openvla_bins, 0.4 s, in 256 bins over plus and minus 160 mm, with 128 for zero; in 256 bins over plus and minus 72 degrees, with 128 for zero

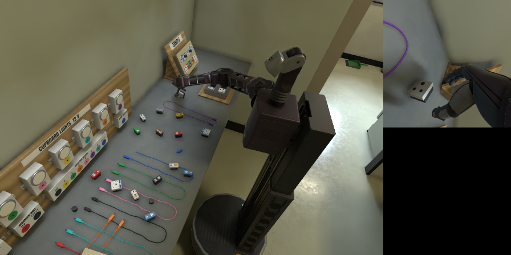R -72 -265 1605, 38 22 90, -73 -52 44, 60, tips 13 3 104, 20 76 105, 5 75 105, -8 34 55, -18 33 50. Base. Camera 1026, 10 -71 -70

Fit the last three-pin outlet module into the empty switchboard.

124 152 152 129 128 128 190 128 128 128 128 128 128 128 128 128 128 128 128 128 128 128 128 128 128
